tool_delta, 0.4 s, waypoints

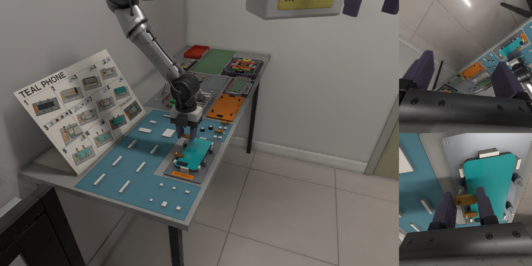R -43 546 796, 0 100 0, 95 0 -33, 35. L 383 122 674, 0 100 0, -97 0 -24, 94. Base. Camera 1413, 0 56 83, 100 0 0

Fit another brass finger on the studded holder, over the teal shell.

R500500509501500502494 L500500500
